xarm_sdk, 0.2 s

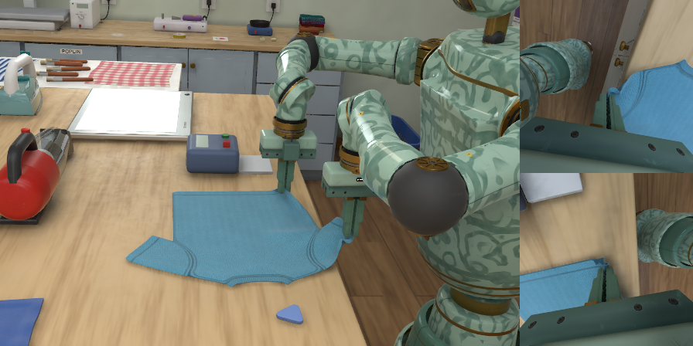R 433 -107 907, 0 1 -100, -100 -4 0, 3. L 347 120 931, -1 0 -100, 100 4 -1, 3. Base. Camera 633 1032 1433, -12 -91 -40, -99 10 6
right.set_servo_cartesian([432.7, -106.6, 906.7, -179.7, 0.4, -88.0])
right.set_gripper_position(22)
left.set_servo_cartesian([347.2, 120.5, 931.2, -179.4, -0.1, 92.3])
left.set_gripper_position(25)
base.move(0.0, 0.0, 0.0)

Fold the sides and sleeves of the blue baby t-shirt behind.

right.set_servo_cartesian([420.0, -100.0, 906.2, -179.8, 0.4, -89.0])
right.set_gripper_position(2)
left.set_servo_cartesian([338.6, 127.2, 931.8, -179.4, -0.1, 91.3])
left.set_gripper_position(1)
base.move(0.2, 0.2, 0.0)
